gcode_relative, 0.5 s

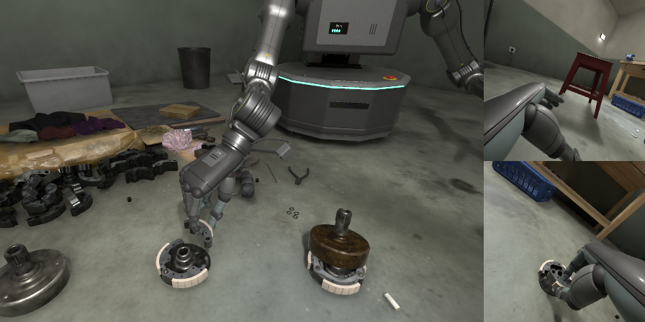R 863 -403 73, 10 -11 -99, 73 -67 15, 3, tips 18 42 148, 18 72 149, 8 53 75, -12 51 67, -26 49 61. L 492 444 161, 63 -62 -46, -77 -56 -31, 114, tips 18 13 147, 25 -124 148, 5 -124 149, -15 -125 145, -33 -123 122. Camera 1248 -295 432, -88 -9 -47, -11 99 2

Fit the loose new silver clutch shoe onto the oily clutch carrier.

T1 G91 G1 X0.5 Y0.1 Z-14.7 A-0.3 B-0.3 C-0.5 S0.0
